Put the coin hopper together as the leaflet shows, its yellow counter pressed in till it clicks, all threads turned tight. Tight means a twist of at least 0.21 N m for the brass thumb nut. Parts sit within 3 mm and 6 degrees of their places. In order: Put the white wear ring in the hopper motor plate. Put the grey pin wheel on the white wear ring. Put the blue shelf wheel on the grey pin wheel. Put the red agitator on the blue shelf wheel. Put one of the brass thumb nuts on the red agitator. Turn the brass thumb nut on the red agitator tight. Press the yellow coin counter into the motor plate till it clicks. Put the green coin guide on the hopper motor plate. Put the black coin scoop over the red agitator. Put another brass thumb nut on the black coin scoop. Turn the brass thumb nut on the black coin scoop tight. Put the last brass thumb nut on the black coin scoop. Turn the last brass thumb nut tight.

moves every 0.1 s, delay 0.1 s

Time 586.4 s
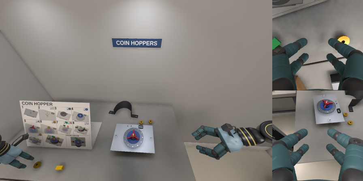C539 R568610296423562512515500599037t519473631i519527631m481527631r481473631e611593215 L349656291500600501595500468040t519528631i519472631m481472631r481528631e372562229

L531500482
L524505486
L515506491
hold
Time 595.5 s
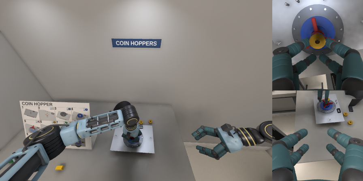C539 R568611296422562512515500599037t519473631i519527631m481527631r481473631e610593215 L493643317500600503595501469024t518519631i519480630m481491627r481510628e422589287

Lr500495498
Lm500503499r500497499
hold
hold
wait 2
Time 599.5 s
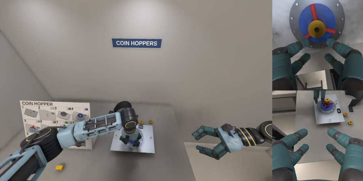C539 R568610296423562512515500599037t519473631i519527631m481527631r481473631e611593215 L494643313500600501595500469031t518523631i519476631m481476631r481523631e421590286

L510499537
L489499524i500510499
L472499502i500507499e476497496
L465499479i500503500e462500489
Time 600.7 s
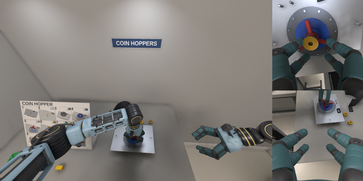C539 R568611296423562512515500599037t519473631i519527631m481527631r481473631e610593215 L498643319500600500595500470040t519523631i519467632m481476631r481524631e427589287

L472499502i500508499e476497496
L465499479i500503500e462501489
L471500464e465503487
L489501461i500499500
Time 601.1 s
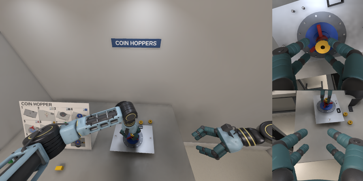C539 R568611296422562512515500599037t519473631i519527631m481527631r481473631e610593214 L490642319501600501595499469037t519530632i519477631m481476631r481524631e422588286

L507501473t499491498
L526500496
L534500519t500499500
L527499535
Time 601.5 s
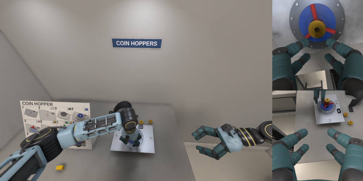C539 R568611296423562512515500599037t519473631i519527631m481527631r481473631e611593215 L494643313500600501595500469031t518523631i519476631m481476631r481524631e421590285

L510499537
L489500524i500511498
L472499503
L465499479i500503500e462501489
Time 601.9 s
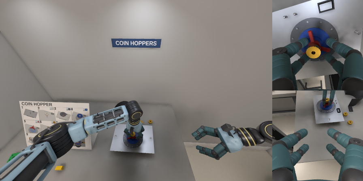C539 R568611296422562512515500599037t519473631i519527631m481527631r481473631e609593214 L496643323500600500595500469032t519524631i519475631m481476631r481524631e428588288

L471500463
L489501460i500499500
L507501473t499491499
L526500496t499495499
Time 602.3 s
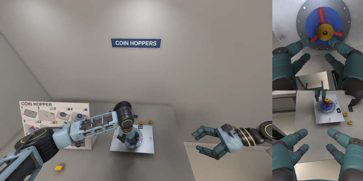C539 R568611296422562512515500599037t519473631i519527631m481527631r481473631e610593215 L489643313501600501595500469033t519526632i519476631m481476631r481524631e417589284

L534500519t500499500
L527499535
L510499537t500501500
L489499524i500511499
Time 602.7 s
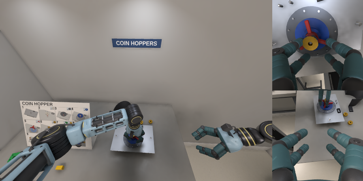C539 R568611296423562512515500599037t519473631i519527631m481527631r481473631e610593215 L498643319500600500595500470040t519523631i519467632m481476631r481524631e427590287

L472499503i500508499e475497496
L465499479i500503500e461500489
L471500464
L489500460i500499500
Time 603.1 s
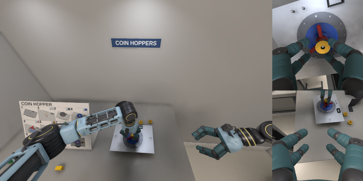C539 R568611296422562512515500599037t519473631i519527631m481527631r481473631e610593214 L490643319501600501595499469037t519530632i519477631m481476631r481524631e422588286

L507500472t500491499
L526500496t500495499
L534500519t500499500
L527500536
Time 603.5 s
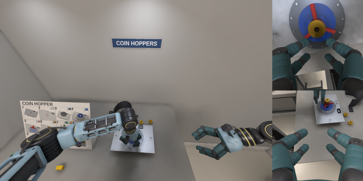C539 R568611296423562512515500599037t519473631i519527631m481527631r481473631e611593215 L494643313500600501595500469031t519523631i519476631m481476631r481524631e421590285

L510499537t500501500
L489499524i500511499
L472499502i500508499e475497496
L465499479i500503500
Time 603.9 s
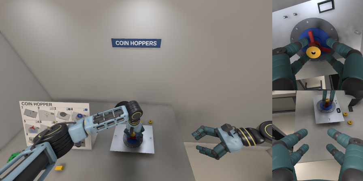C539 R568611296422562512515500599037t519473631i519527631m481527631r481473631e609593214 L496643323500600500595500469033t519524631i519475631m481476631r481524631e428589288

L471500464
L489500461i500499500
L507500473t499491499
L526500496
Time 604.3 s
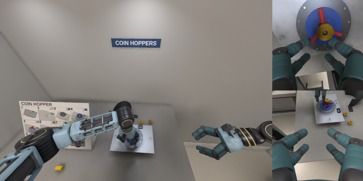C539 R568611296422562512515500599037t519473631i519527631m481527631r481473631e610593215 L489643313501600501595500469034t519526631i519476631m481476631r481524631e417589284

L534500519t500499500
L526500535
L511499532
L493499509i500511499e496496501
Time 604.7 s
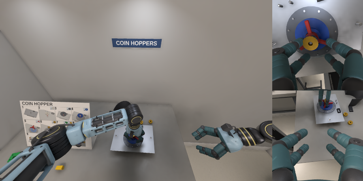C539 R568611296423562512515500599037t519473631i519527631m481527631r481473631e610593215 L498643319500600500595500470040t518524631i519467632m481476631r481524631e427590287

L482499488i500508499e479499495
L482499484i500503500m500499500
hold
hold
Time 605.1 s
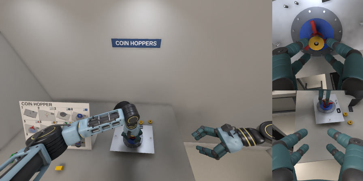C539 R568611296423562512515500599037t519473631i519527631m481527631r481473631e610593215 L494643317501600501595500469031t519524631i519476631m481476631r481524631e424589286

hold
hold
Li500499500
L498499498
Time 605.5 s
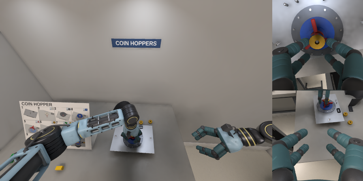C539 R568611296422562512515500599037t519473631i519527631m481527631r481473631e610593214 L493643317500600500595500469031t519524631i519476631m481476631r481524631e423589286

L502499497
L511500494
L517500499499500500500
L515500515i500502499
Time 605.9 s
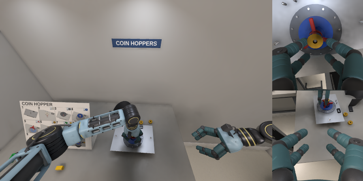C539 R568611296423562512515500599037t519473631i519527631m481527631r481473631e610593215 L495643317500600501595500469036t519524631i519472632m481476631r481524631e424589286

L506500525i500508499
L488500519i500511498
L472500502
L464499478i500502500m500501500
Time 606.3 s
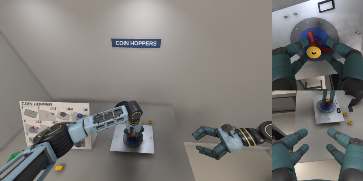C539 R568611296422562512515500599037t519473631i519527631m481527631r481473631e609593214 L495643323500600499595500469031t519524631i519476631m481475631r481524631e428589288

L471499463i500499500e465503487
L489500461
L507500473500500501500t499490498
L527500496
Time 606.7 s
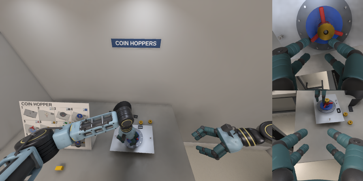C539 R568611296422562512515500599037t519473631i519527631m481527631r481473631e610593215 L488643313501600500595500469033t519526632i519476631m481476631r481524631e417590284

L534500519t500499500
L527500535
L510500537i500501500
L489500524i500510499
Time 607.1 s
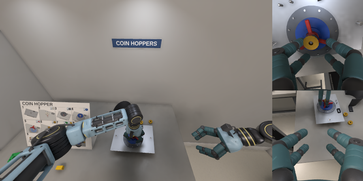C539 R568611296423562512515500599037t519473631i519527631m481527631r481473631e610593215 L498643319499600499595500469040t519524631i519468632m481476631r481524631e427590287

L472499503
L465499478i500503500e461501489
L472499463i500501500
L489500460i500499500
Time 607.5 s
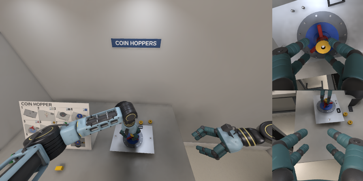C539 R568611296422562512515500599037t519473631i519527631m481527631r481473631e609593214 L490643319501600500595499469038t519531632i519477631m481476631r481524631e422589286

L507500473t499491498i500499500
L526501496t500495499
L534500519t500499500
L527500535
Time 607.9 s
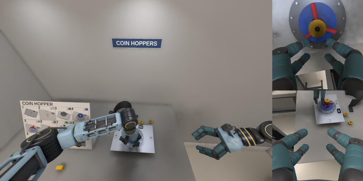C539 R568610296423562512515500599037t519473631i519527631m481527631r481473631e611593215 L494643313500600500595500469031t519523631i519476631m481476631r481524631e421591285

L510499537
L489499524i500510499
L472499503i500508499
L464499478i500503500e461501489
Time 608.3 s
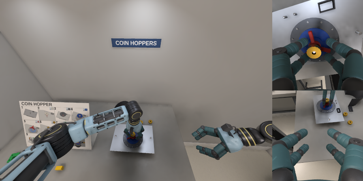C539 R568611296422562512515500599037t519473631i519527631m481527631r481473631e609593214 L495643323500600499595500469033t519524631i519475631m481475631r481524631e428589287

L471499463
L489500461i500499500
L507500473t499490498
L526500496
